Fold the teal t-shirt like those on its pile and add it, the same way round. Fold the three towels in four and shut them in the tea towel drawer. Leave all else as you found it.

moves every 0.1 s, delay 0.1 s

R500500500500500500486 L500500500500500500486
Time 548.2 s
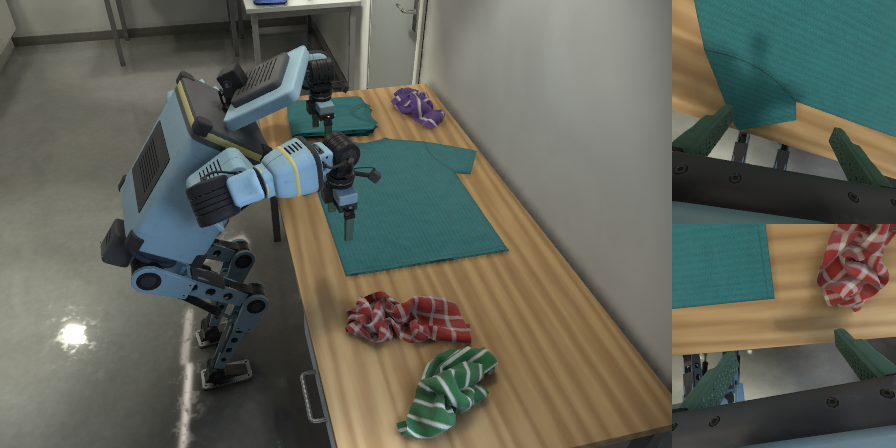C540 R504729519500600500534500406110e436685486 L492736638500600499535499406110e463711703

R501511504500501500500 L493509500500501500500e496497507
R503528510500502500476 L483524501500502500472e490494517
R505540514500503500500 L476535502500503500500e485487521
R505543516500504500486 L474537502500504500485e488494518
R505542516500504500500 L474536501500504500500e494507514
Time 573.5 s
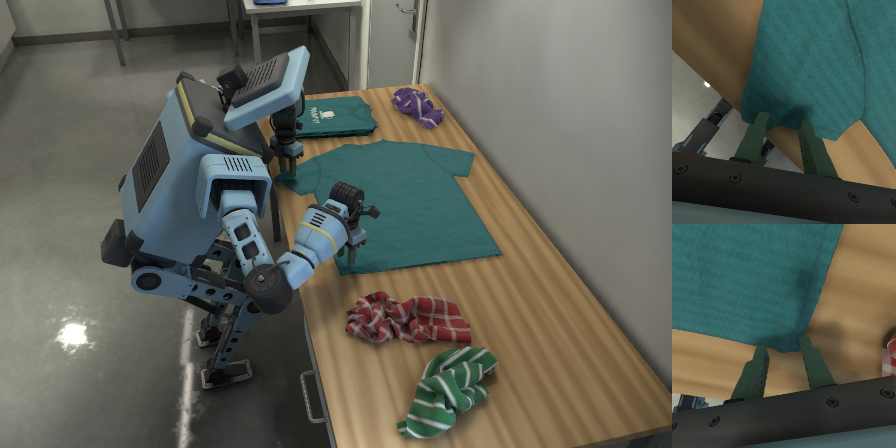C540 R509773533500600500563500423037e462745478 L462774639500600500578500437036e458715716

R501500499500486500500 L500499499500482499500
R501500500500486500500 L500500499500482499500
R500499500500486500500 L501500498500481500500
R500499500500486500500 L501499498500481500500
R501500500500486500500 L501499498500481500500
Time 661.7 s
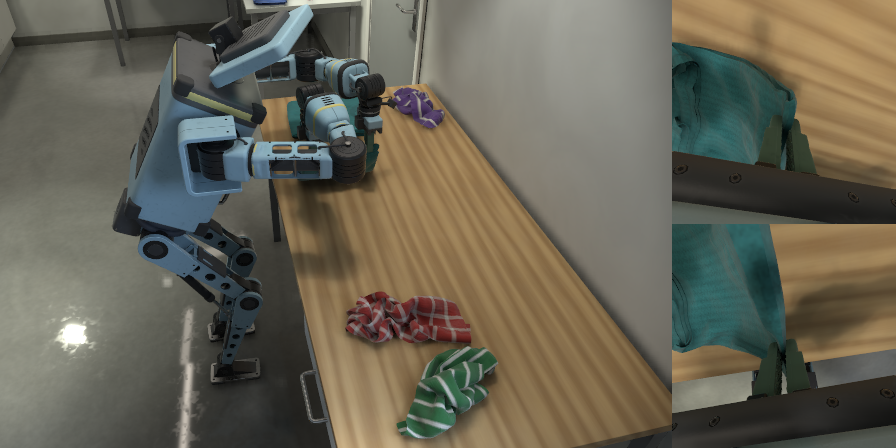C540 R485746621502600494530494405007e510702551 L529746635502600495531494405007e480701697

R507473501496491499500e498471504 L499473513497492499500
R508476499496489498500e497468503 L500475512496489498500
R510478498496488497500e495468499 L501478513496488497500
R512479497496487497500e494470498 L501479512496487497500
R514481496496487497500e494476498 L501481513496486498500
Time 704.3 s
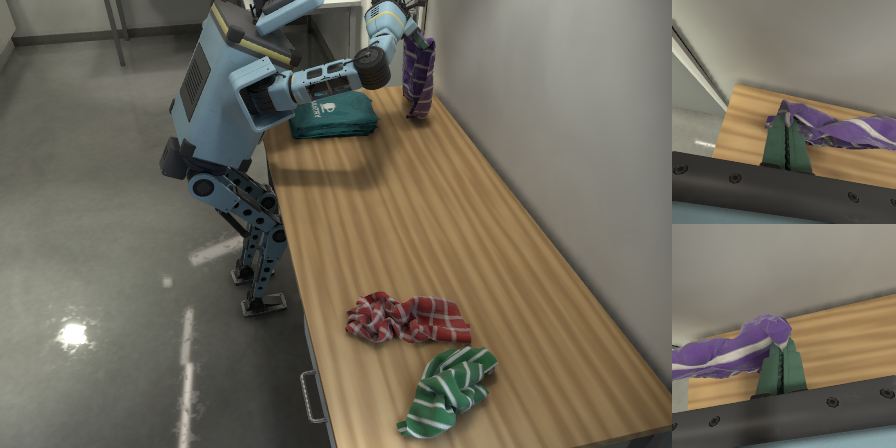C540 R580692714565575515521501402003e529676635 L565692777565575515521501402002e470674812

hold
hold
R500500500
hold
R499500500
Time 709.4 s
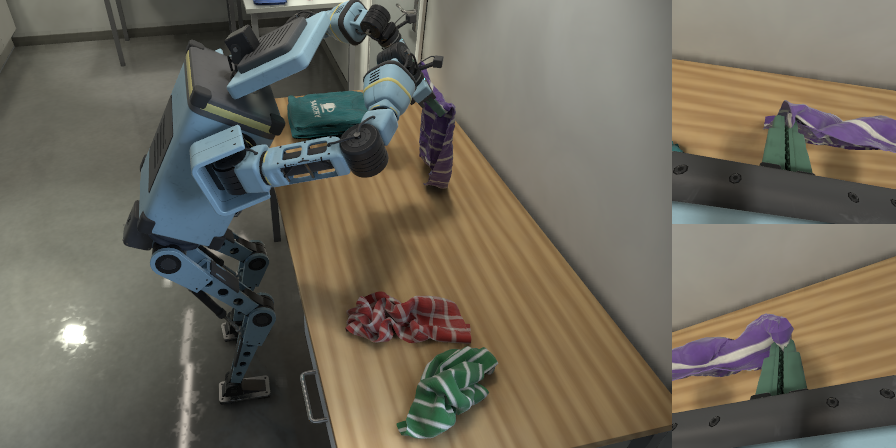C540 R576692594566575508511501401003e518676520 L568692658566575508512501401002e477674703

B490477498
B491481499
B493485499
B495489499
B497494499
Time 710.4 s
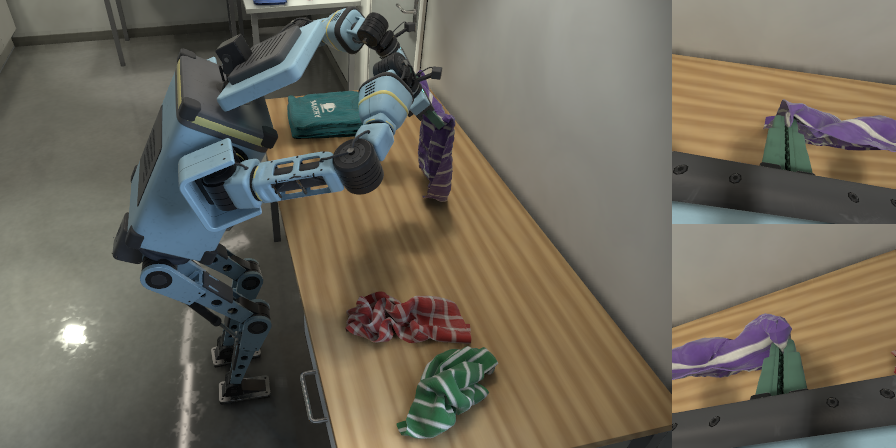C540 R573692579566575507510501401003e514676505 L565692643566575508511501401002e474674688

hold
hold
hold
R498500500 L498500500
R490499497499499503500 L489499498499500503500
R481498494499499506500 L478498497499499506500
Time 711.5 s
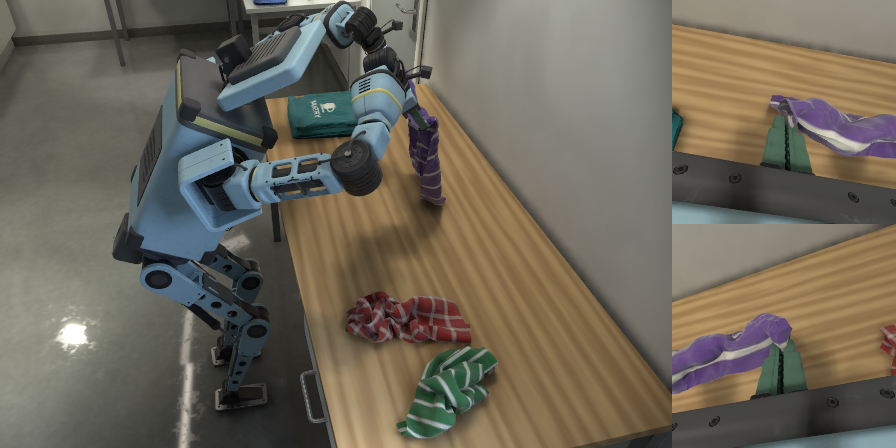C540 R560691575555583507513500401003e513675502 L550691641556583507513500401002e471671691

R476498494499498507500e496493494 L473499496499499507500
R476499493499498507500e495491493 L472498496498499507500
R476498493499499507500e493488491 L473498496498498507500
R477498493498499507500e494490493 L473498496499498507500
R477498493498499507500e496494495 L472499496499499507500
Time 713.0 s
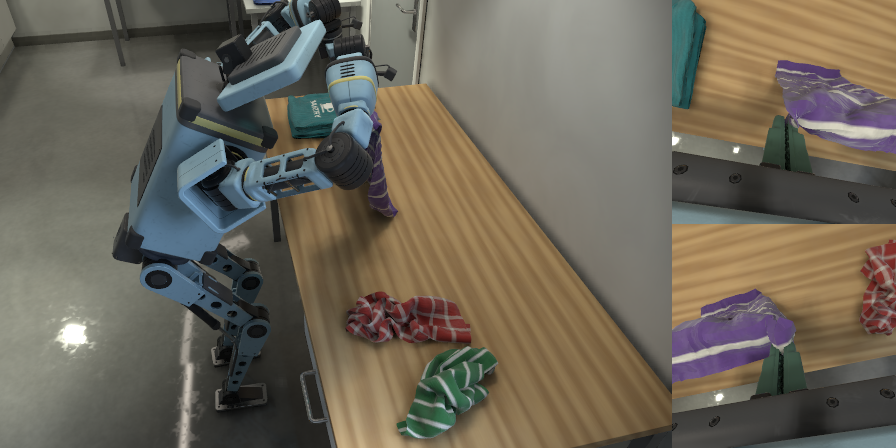C540 R522688566521598504521500402003e506665493 L506688637521598504521500402002e461663697

L500500500
hold
hold
hold
R500500501
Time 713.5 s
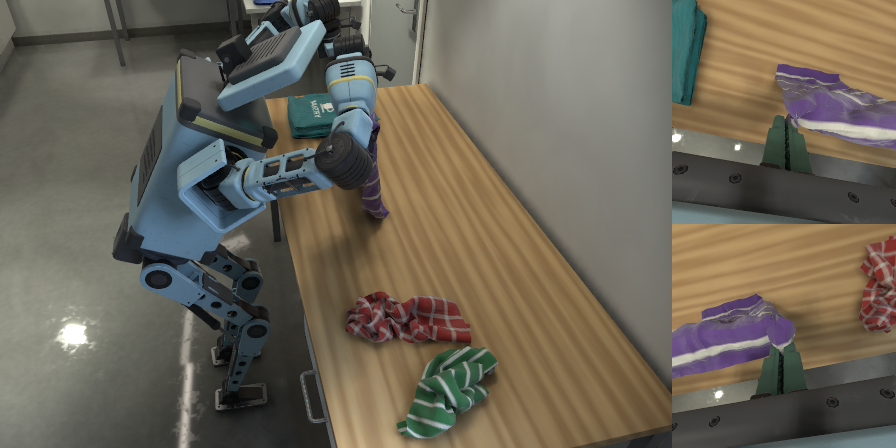C540 R521687566520598504521500402003e506665493 L506687637520598504521500402002e461662697

R501500501
hold
hold
hold
hold
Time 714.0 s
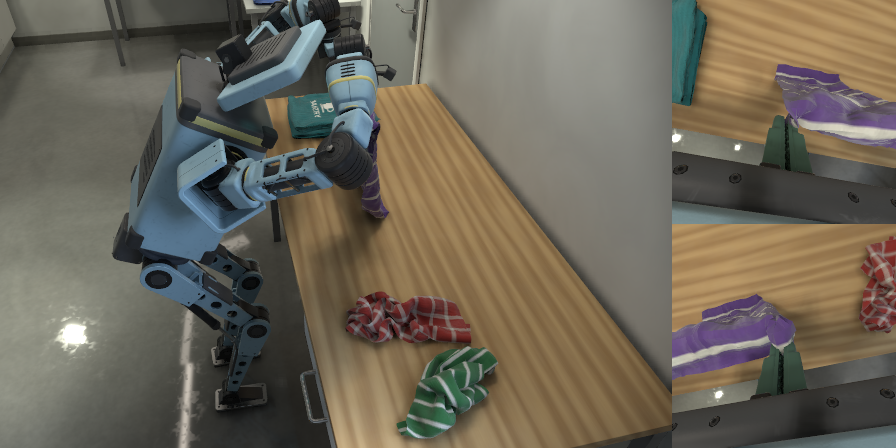C540 R522687566520598504521500402003e506665493 L506688637520598504521500402002e461662697

hold
hold
R498500498 L497500501
R495500496 L495500502
R494500495 L493499502
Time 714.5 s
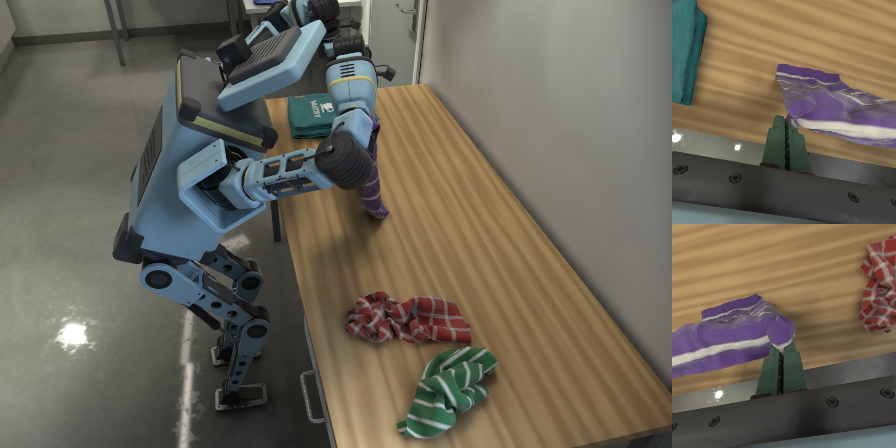C540 R521688565520598504521500402003e506665493 L505688637520598504521500402002e461662698

R495500496 L493499502
R497500497 L496500502
R499500499
hold
hold
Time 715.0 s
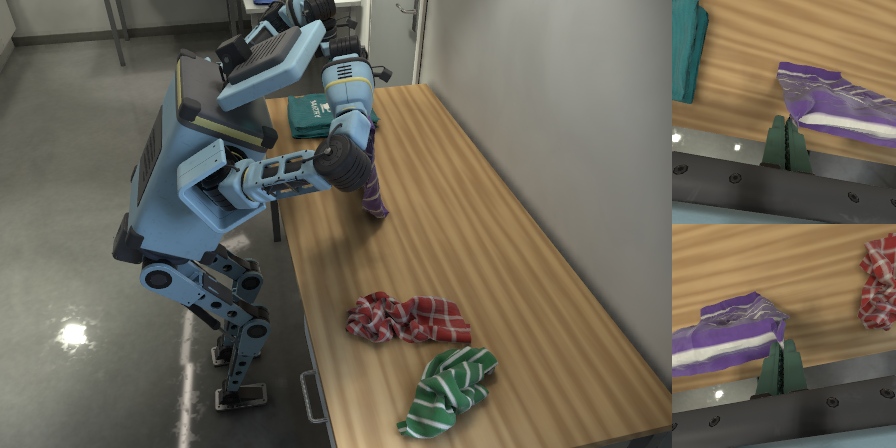C540 R519688564520598504521500402003e505665491 L503687638520598504521500402002e459663699

hold
hold
R500498499500500500500 L500498500
R499491499e504501503 L499491500e507502498
R499483499e507498506 L499483500e512501497
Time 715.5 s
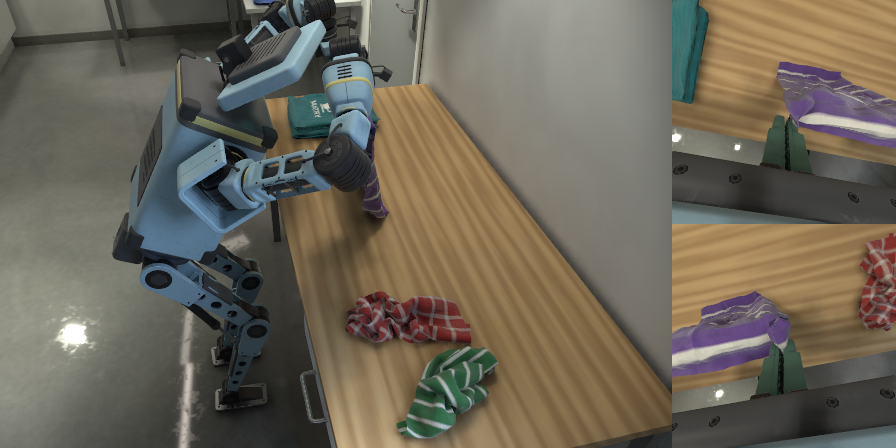C540 R519687564520598505521500402003e505665491 L503687638520598504521500402002e459663699

R500477499e505491507 L499476501501500499500e511495496
R500472499500500499500e502486507 L499472501e507489494
R499473499e501486507 L499473500e504486494
R499477499e499484505 L499476500e500483496
R500480499e497481502 L500479501500499499500e496481498
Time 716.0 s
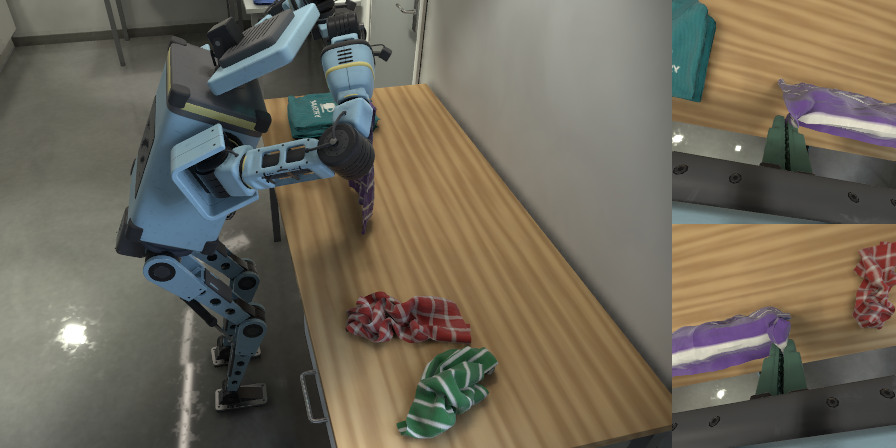C540 R518673564521598505522501402003e507660495 L502673637521598505521500402002e464659696

R500479499e495479500 L500479501e495480498
R500478499e494478500 L499478500e494478497
R500479499e493479501 L500479500e493477497
R501483499e493482501 L501483501e494482496
R503490500e493485500 L502490502500500501500e493486497
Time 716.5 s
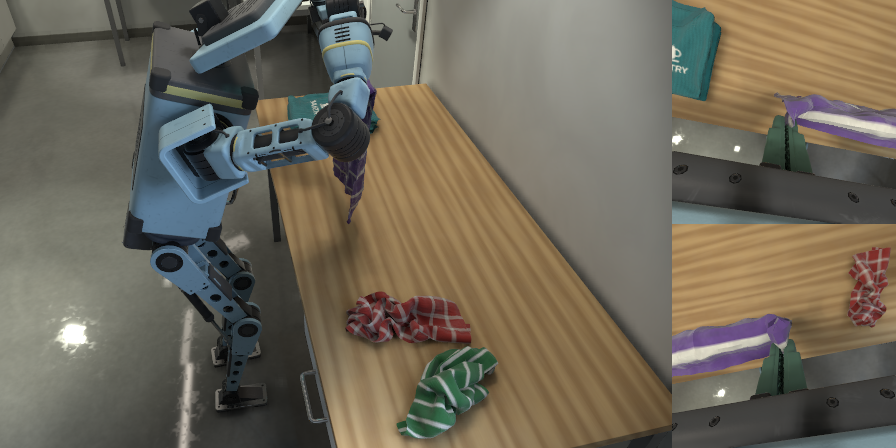C540 R518661564522597506522501402003e504649495 L502661637522597504521500402002e461647695

R504497501499501501500e494491499 L504497502500500502500e494491498
R504505500 L504505502e499499499
hold
R501502499
hold
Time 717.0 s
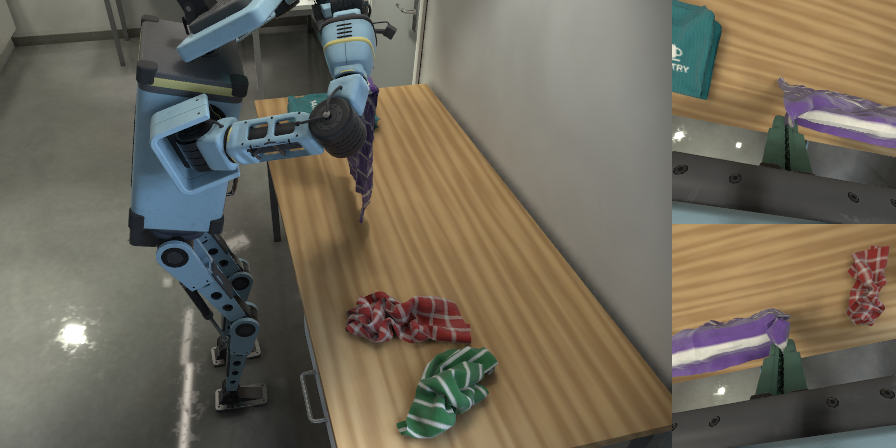C540 R520661564520598505521501402003e503646495 L504661638520598504521500402002e459645694

hold
hold
hold
hold
hold
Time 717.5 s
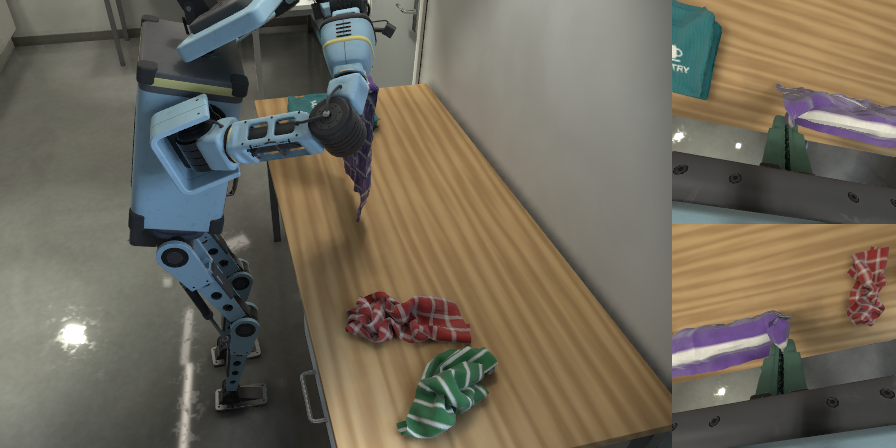C540 R519660564520598505521501402003e503646495 L503660638520598504521500402002e459644694

hold
hold
hold
hold
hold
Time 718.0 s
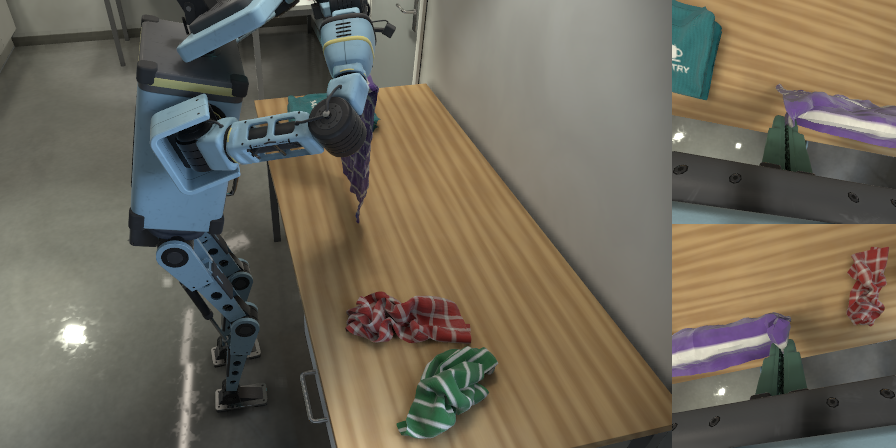C540 R519660564520598505521501402003e503646495 L503660638520598504521500402002e459644694

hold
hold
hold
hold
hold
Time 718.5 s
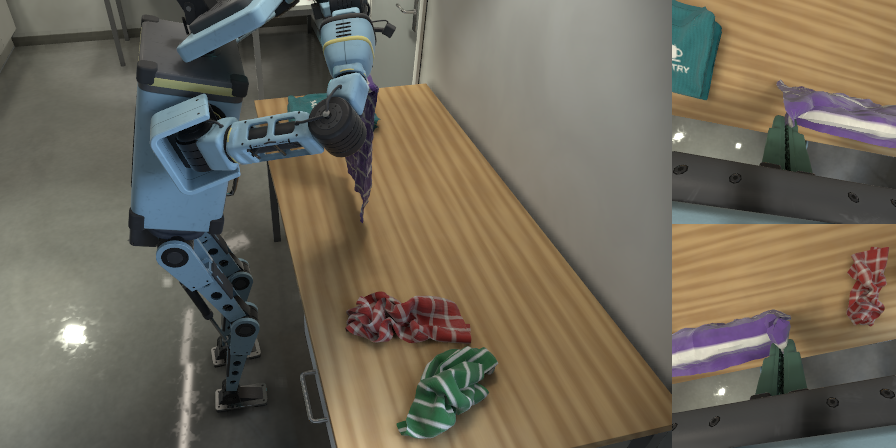C540 R519660564520598505521501402003e503646495 L503660638520598504521500402002e459644694

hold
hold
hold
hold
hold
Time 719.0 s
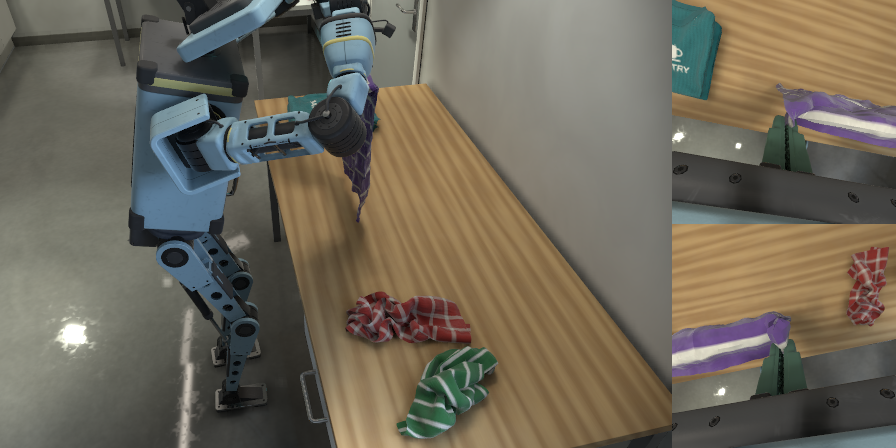C540 R519660564520598505521501402003e503646496 L503660638520598504521500402002e459644694

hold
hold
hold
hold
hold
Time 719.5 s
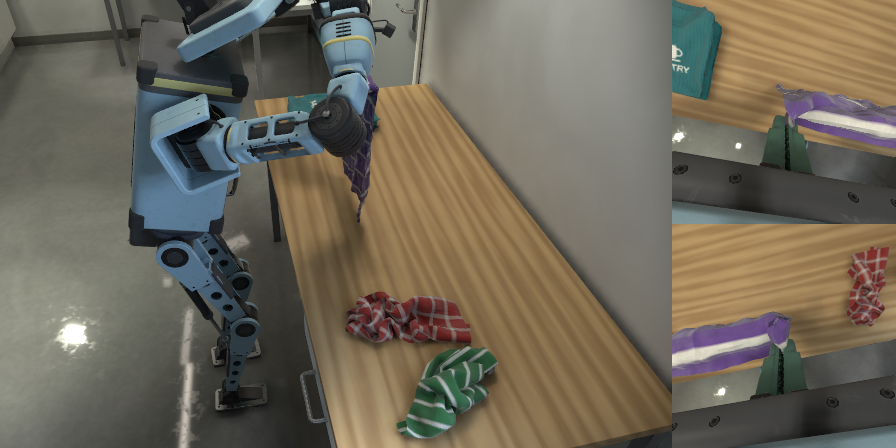C540 R519660564520598505521501402003e503646496 L503660638520598504521500402002e459644694

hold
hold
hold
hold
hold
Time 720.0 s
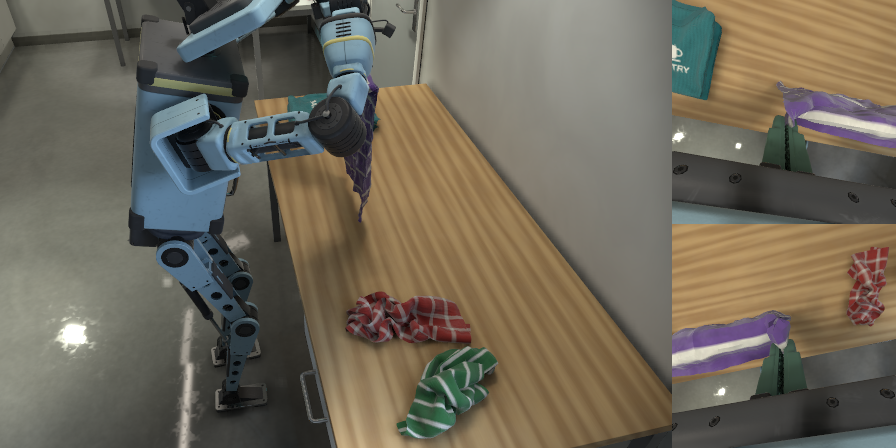C540 R519660564520598505521501402003e503646496 L503660638520598504521500402002e459644694

R504509501500500498500e498498495 L504509501501500498500e496499503
R510518503500500497500e497497492 L510517502501500496500e494499505
R516519504500500496500e496496493 L515518503501500496500e494496505
R520515505500500496500e497495496 L520515505501499497500e495494503
R522511505500500496500e497493498 L523511506501499496500e496493501
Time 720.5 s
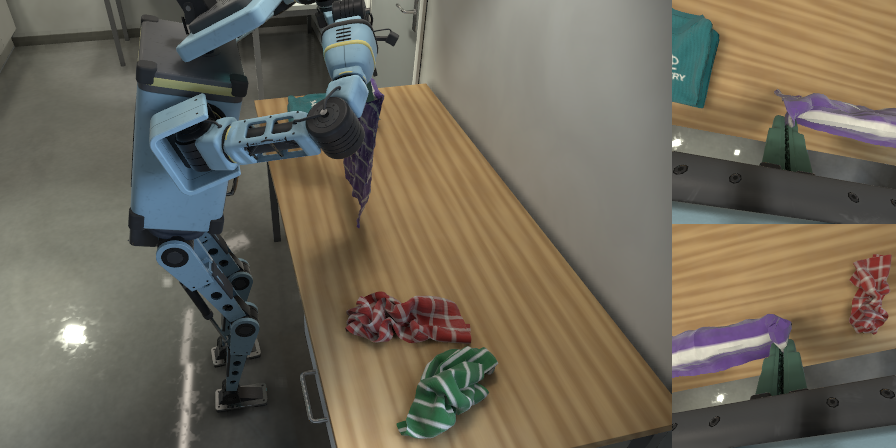C540 R524666566525597505521500402003e502645493 L508666638525597506521500402002e458644696

R524510505501500497500e498494500 L524510506501500496500e498494499
R523510505501500497500e500499501 L523510506501500497500e500499499
R522513505501500497500 L522513506501500497500
R521516505 L521515506
R521517505500500498500 L521517506500500498500
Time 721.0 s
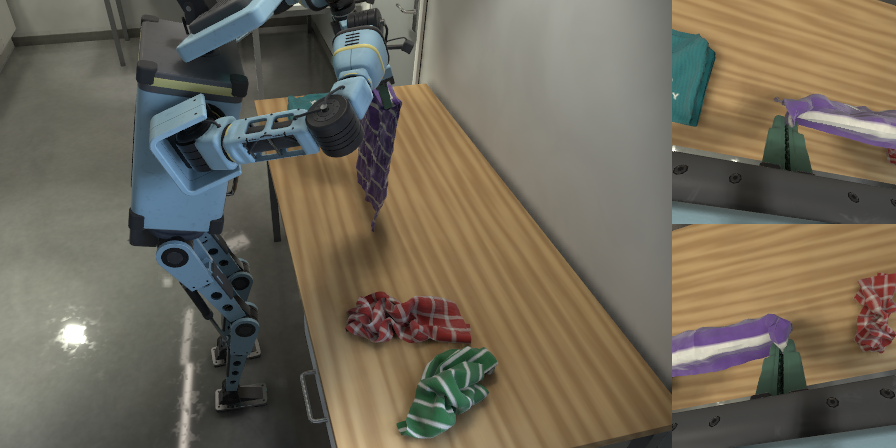C540 R536673568530595506521500402003e501644494 L520673641530595507521501402002e458643695

R520516505500500497500 L520516506500500498500
R520517505 L520517505501500498500
R520517504501500498500 L520517505501500498500
R520517504501500498500 L520517505501500497500
R520517504500500498500 L520517505
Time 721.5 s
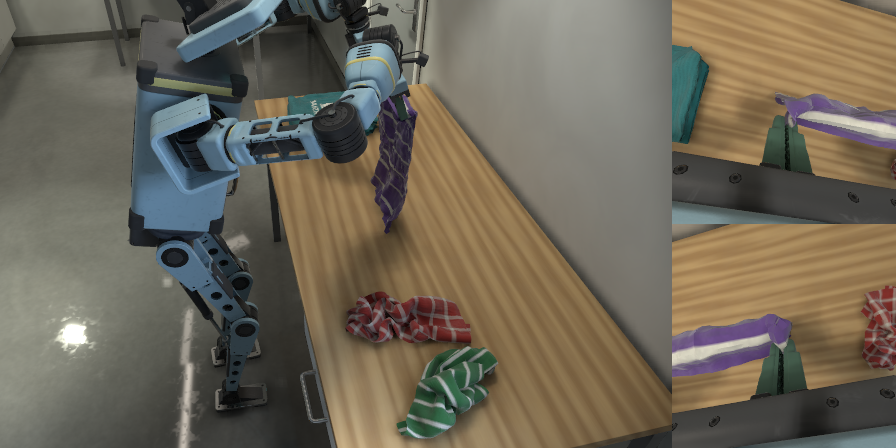C540 R547682570533594507521500402003e504649496 L531682643533594507521500402002e461648694

R519518505500500498500 L519517506500499498500
R519518505500500498500 L519518506500500498500
R518519504500500498500 L518518505
R517519504 L517519504501500499500
R517520503500500499500 L517519504
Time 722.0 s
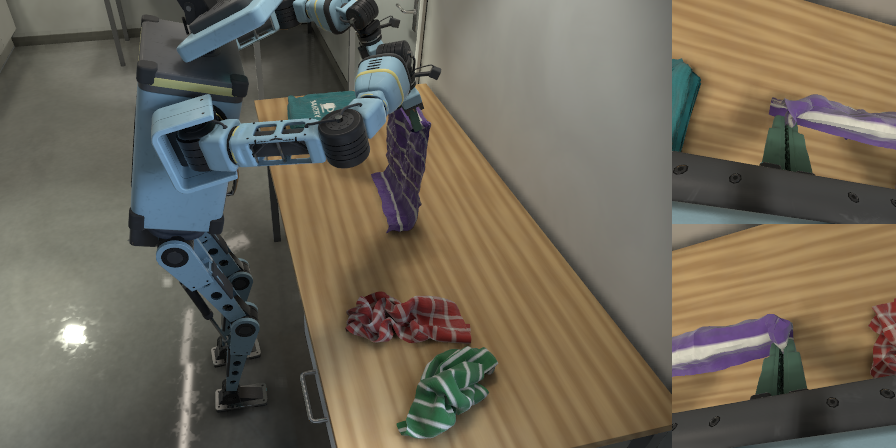C540 R557692573535593507521499402003e506655500 L541692646535593508521500402002e464653692

R517520504 L517520505500499498500
R517520504500500499500 L517519505
R517520504500500498500 L517519505
R517520503 L517519505501500499500
R516520503501500499500 L517520504
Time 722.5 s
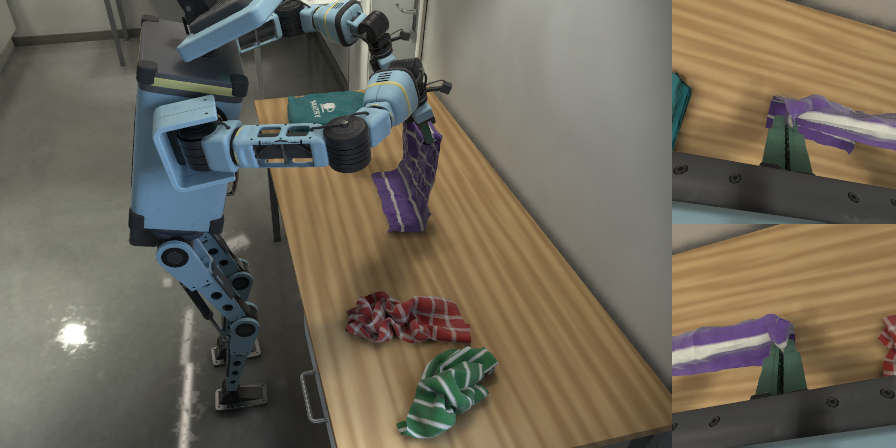C540 R566701575537593507521499402003e508661504 L550701647537593508521500402002e468659689

R516520504 L517519505500500498500
R517520504500500499500 L517519505
R517520504 L517520505
R517520504500500498500 L517520505501499499500
R517520503 L517519504
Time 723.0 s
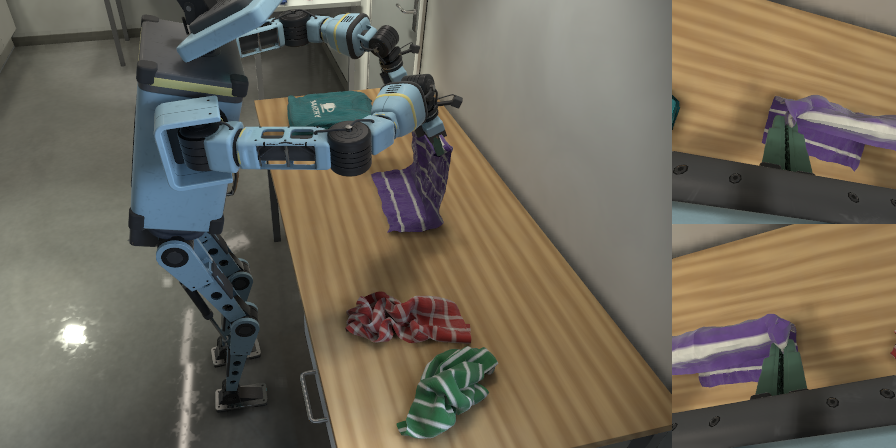C540 R576713577538592508521500402003e510667509 L560713650539592508521500402002e471665684

R517520503 L517519504501500498500
R517520503500501499500 L517519505
R517520504500501498500 L517520506
R517520504 L517519505500500499500
R517520503500500499500e499507518 L517519504
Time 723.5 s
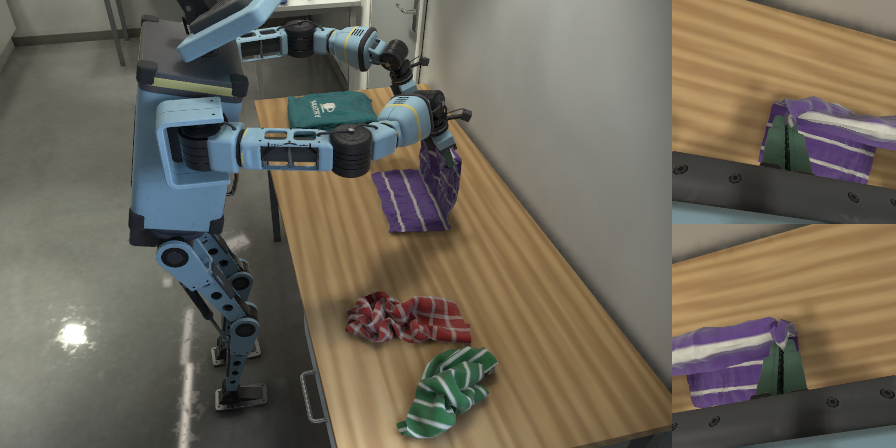C540 R585724579540591508521500402003e510673517 L569724652540591509521500402002e475671677

R515519503500500499500 L516518504500499498500
R510511502 L510511503
hold
hold
hold
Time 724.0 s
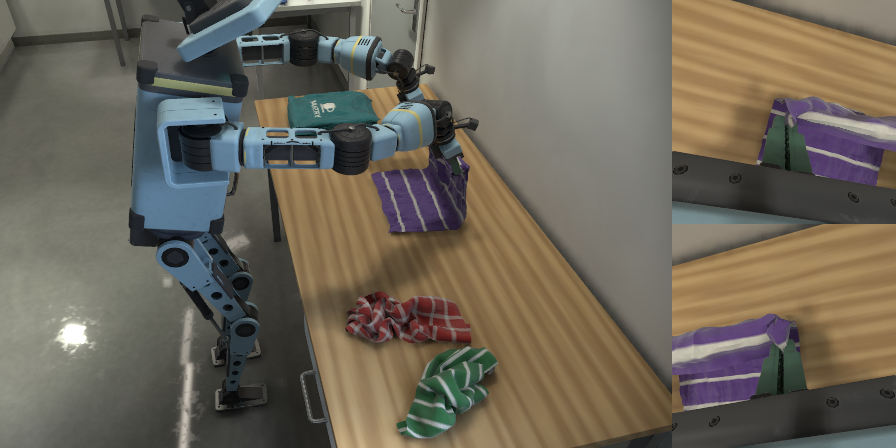C540 R590730580541591509521500402003e510676524 L574731653542590509521500402002e477675670

hold
hold
hold
hold
hold
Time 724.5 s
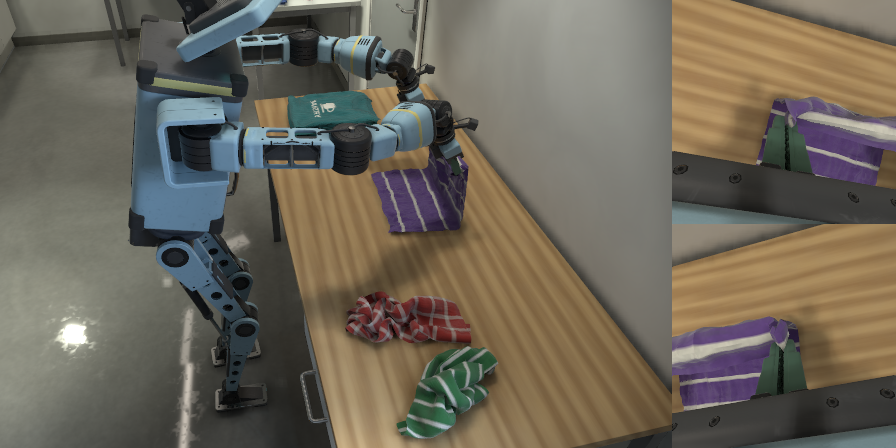C540 R590730580541591509521500402003e510676524 L574730653542590509521500402002e477675670

hold
hold
hold
hold
hold
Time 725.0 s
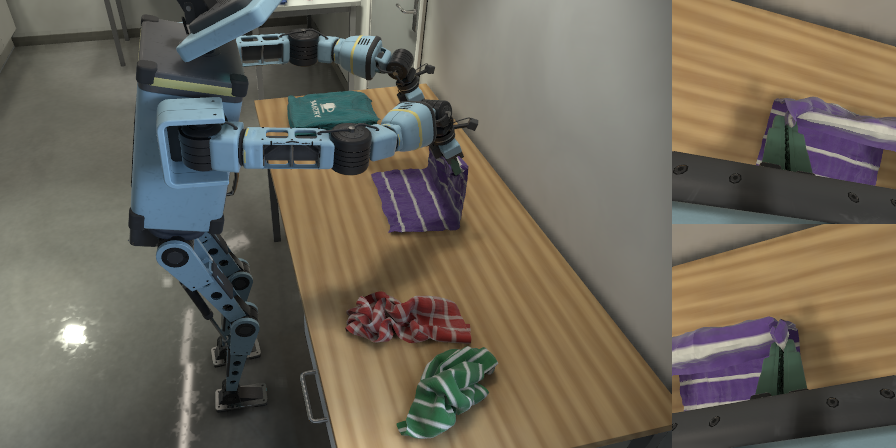C540 R590730580541591509521500402003e510676524 L574730653542590509521500402002e477675670

hold
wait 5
R499509500 L501508501
R498518500 L502517502
R497522500 L501522502
R496519500 L499520502
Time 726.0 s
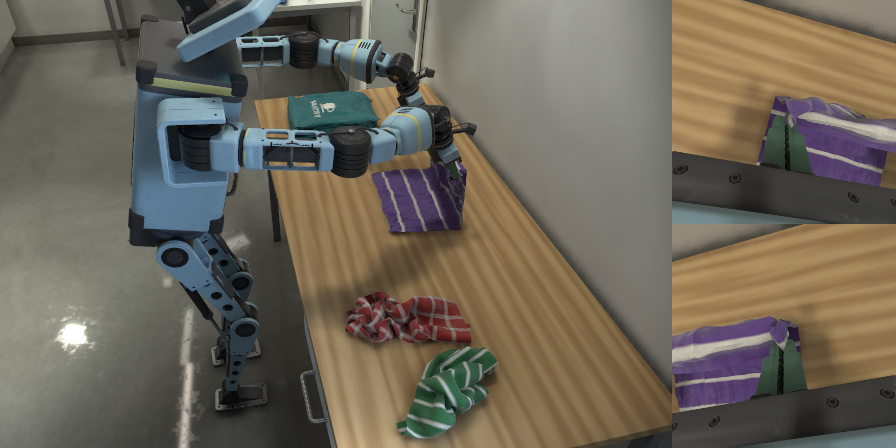C540 R589735580541591509521500402003e510678524 L575735653542590509521500402002e478677669

R491518499 L494518501
R487516498 L490516500
R485514498 L487515499
R483513497 L485513499
R482513497 L484513498
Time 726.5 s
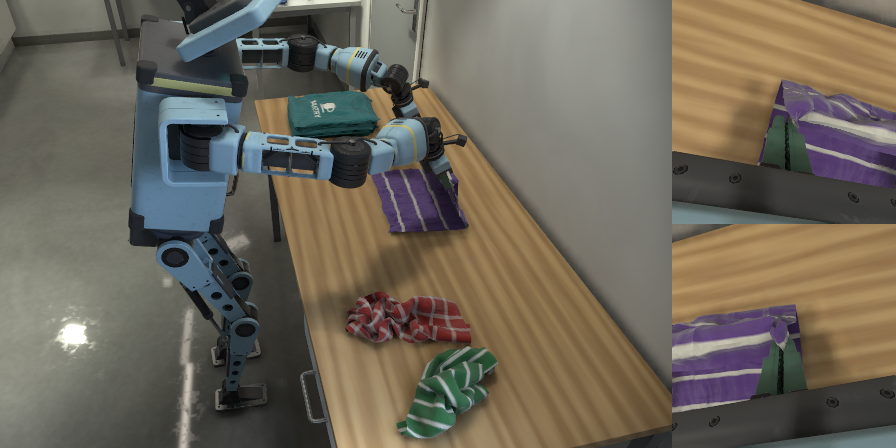C540 R583744580541591509521500402003e509683519 L570743653542590509521500402002e476681673

R482512497500500500500e500502485 L484513498
R481513497e499502486 L484514499
R482512497e499503488 L484514498
R483512497 L484512498
R483515497500501500500 L484515498501501500500
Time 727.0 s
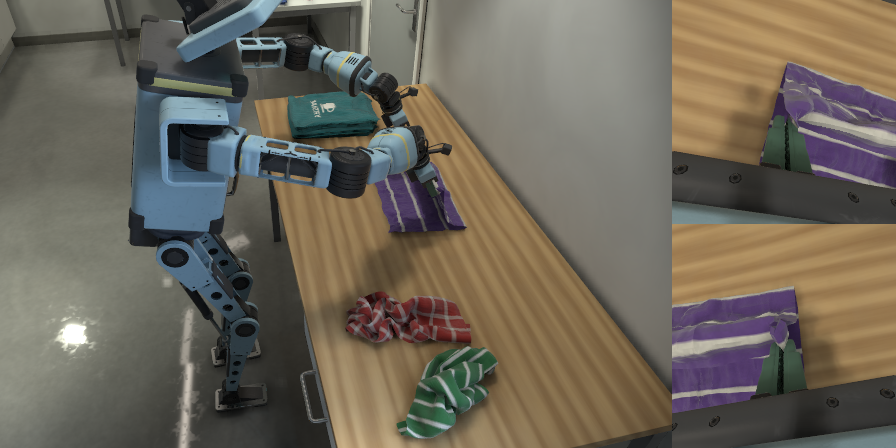C540 R574750579542590509521500402003e509684512 L562750652542590509521500402002e472683681

R483515497500501499500 L485515498
R484514497500501499500 L486515498500501500500
R484514497500502499500 L486515498500501500500
R485514497500502499500 L486516498500501499500
R485515497500501499500 L486516497500501499500
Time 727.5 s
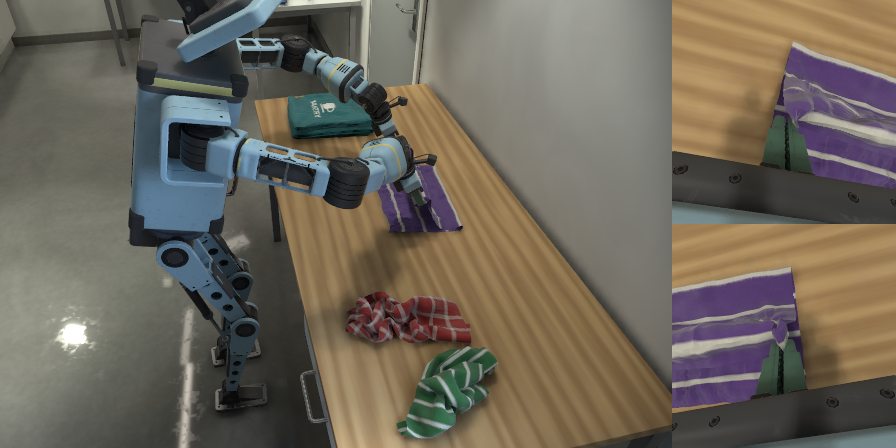C540 R565758578543590508519500402003e507688507 L554757651543590509519500402002e468686686

R485515497500501499500 L486515498500502499500
R485515497500502499500 L486514498
R485514497500502499500e498505496 L486515498501501499500
R484515497500501499500e498505496 L486516498501501499500
R485514497500501499500 L486515497500502499500
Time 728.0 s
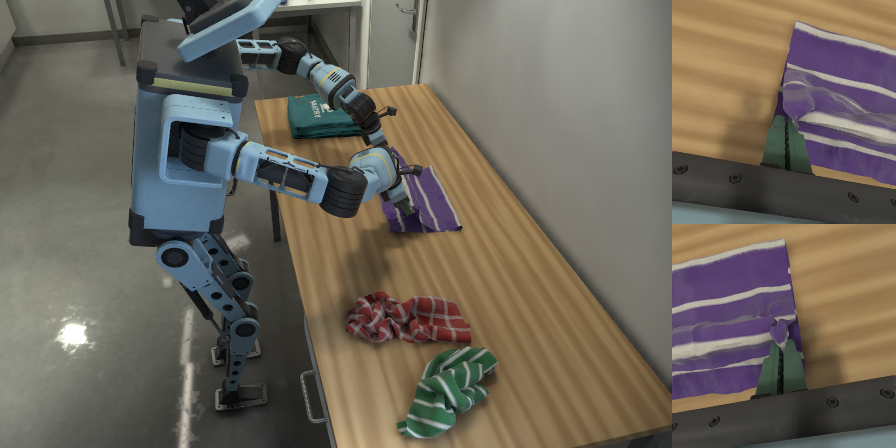C540 R557766576545589507516500401003e506693504 L546766650545589508516500401002e465690690

R484515497500502499500 L486514498
R485514497 L487514499500501500500
R491508498 L492508499
hold
L500500500
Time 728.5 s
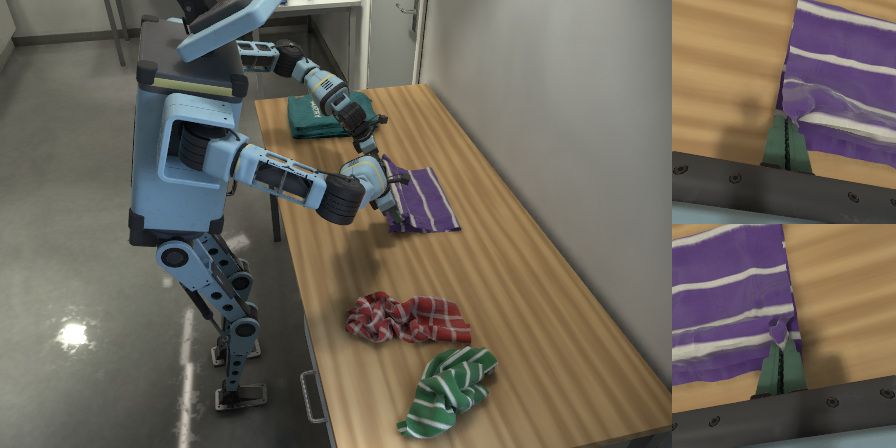C540 R550772575547588507514500401003e504697503 L541771649546589507514500401002e462694693

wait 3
L500500500
R504495500 L503494501
R510484501 L509484502
R515475502 L514475503
R516473502 L515474502
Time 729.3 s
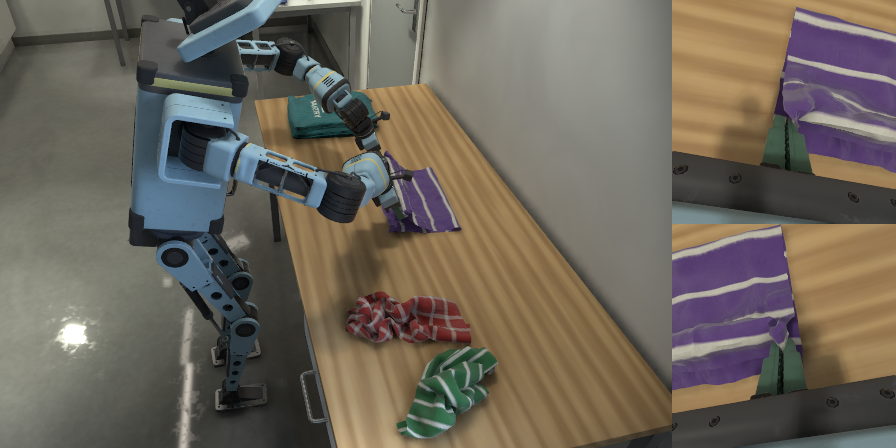C540 R553767576547588507514500401003e505695503 L543767649546589507514500401002e462692693

R516475502e504484503 L515475502
R516474502e504484504 L516474503
R517474503e504486504 L516474503500500499500
R517476503500500499500e504488505 L516475503
R519476503 L518476504501500499500
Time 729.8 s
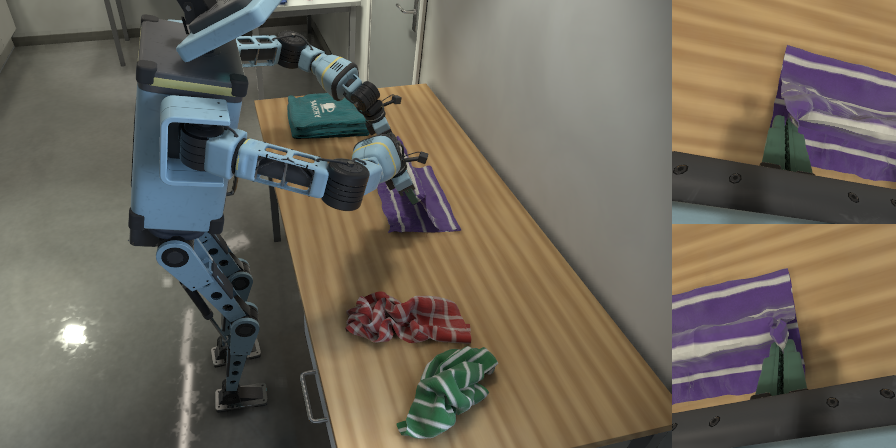C540 R562753577546588507514500401003e507687504 L552754650546588507514500401002e465685691

R520475503500501498500 L520474504501500498500
R520477503 L520477503
R520477503500500499500 L520476503500500498500
R521476503501500499500 L520476504500500498500
R520477503 L520476504500500498500
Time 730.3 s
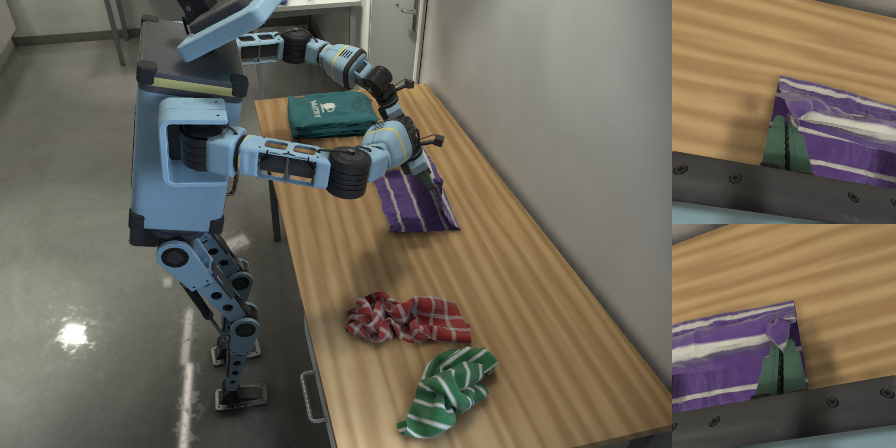C540 R573740578549587507514500401003e509682508 L562740652549587507514500401002e469680686

R515482502500500499500 L515482502
R508491501 L507491502
L501498501
R500500500
hold
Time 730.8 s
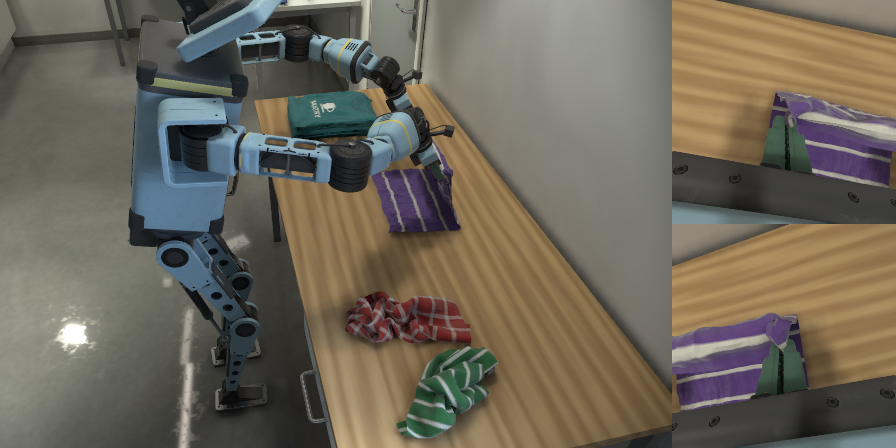C540 R578735579549587508514500401003e509679511 L568734652550587507514500401002e472677683

hold
L500501500 B502500500
B512500500
B527499500
B536498500
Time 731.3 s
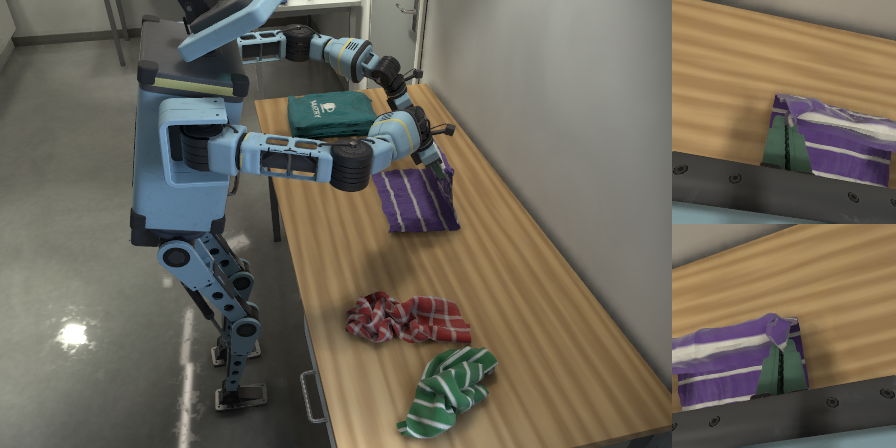C540 R580733580550586508514500401003e511679511 L570733653550586507514500401002e473677683

B534498501
B521499501
hold
hold
hold
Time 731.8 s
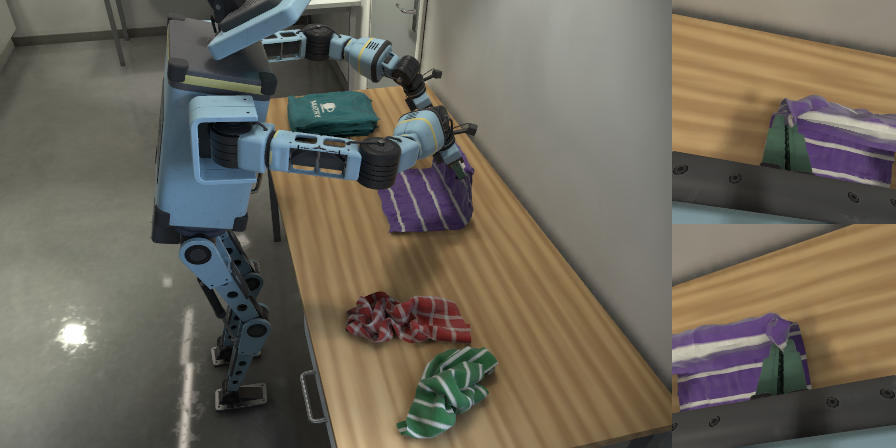C540 R593735582549587508514500401003e525679514 L583735656549587507514500401002e487677686

hold
hold
hold
hold
hold
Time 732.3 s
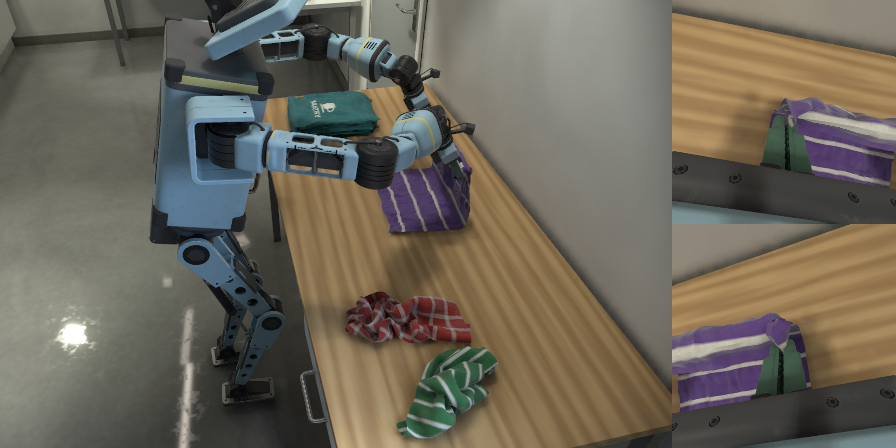C540 R592734582549587508514500401003e524679513 L582735655550587507514500401002e486677686

hold
hold
R500500500 L500500500
hold
hold
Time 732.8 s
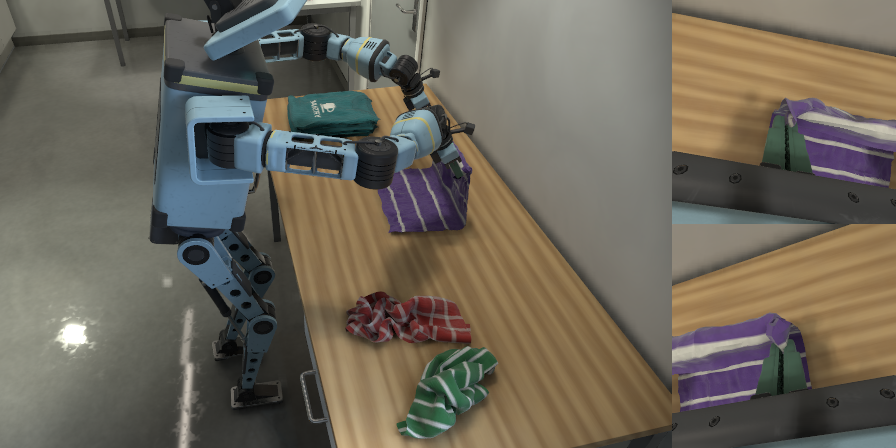C540 R592734582549587508514500401003e524679513 L582734655550587507514500401002e486677686

R508503501 L508503501
R516506502 L517506502
R520509502 L520508503
R519509502 L519508503
R516511501500500498500 L517510502500500498500
